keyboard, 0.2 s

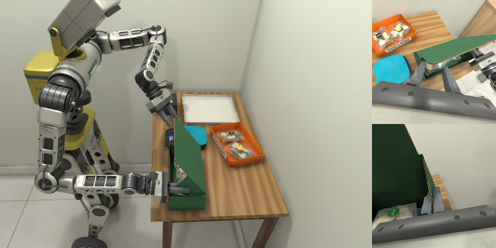R 57 848 651, 99 12 5, 5 0 -100, 2. L -9 726 907, 58 73 -36, -53 0 -85, 41. Base. Camera 971, 4 63 77, 100 -7 0

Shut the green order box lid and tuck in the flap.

R> x2 L> d1 r6 w7 e8 j2 z40
